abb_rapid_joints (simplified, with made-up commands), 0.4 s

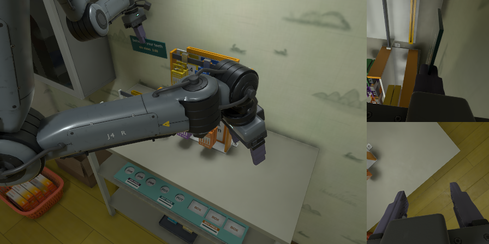R joints -22 -4 10 121 -20 -78 9, 367 -270 323, 34 0 -94, -1 -100 0, 68. L joints 14 -6 54 93 18 -98 50, 384 496 300, 22 -20 -95, 86 51 10, 2. Torso joints 738. Base. Camera 48 -568 753, 34 68 -65, 89 -46 -1
T_ROB_R: MoveAbsJ [-22.4,-4.3,10.3,121.4,-19.5,-78.2,9.0], v10, fine, tool0;
T_ROB_R: g_MoveTo 68.2;
T_ROB_L: MoveAbsJ [14.0,-6.0,53.7,93.0,18.0,-98.2,49.6], v10, fine, tool0;
T_ROB_L: g_MoveTo 2.5;
Set_torso [738.0];
Set_base [0.0,0.0,0.0];

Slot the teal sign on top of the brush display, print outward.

T_ROB_R: MoveAbsJ [-22.4,-4.3,10.3,121.5,-19.5,-78.3,9.0], v10, fine, tool0;
T_ROB_L: MoveAbsJ [11.4,-5.7,39.5,107.0,18.1,-110.1,64.1], v300, fine, tool0;
T_ROB_L: g_MoveTo 0.1;
Set_base [0.0,-0.2,0.0];
